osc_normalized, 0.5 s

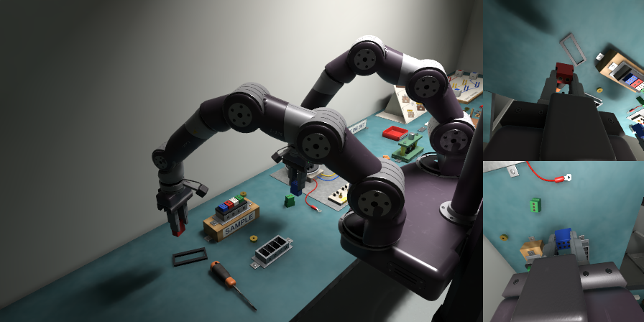R 423 -1 160, 0 -1 -100, -100 -1 0, 27. L 511 415 177, 0 0 -100, 32 -95 0, 27. Base. Camera -199 771 817, 66 -56 -50, -66 -75 -4

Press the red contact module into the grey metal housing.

[-0.001, -0.001, 0.000, 0.000, 0.000, 0.000, 1.00, 0.000, -0.001, 0.001, 0.000, 0.000, 0.000, 0.99, -0.212, 0.781, 0.006]
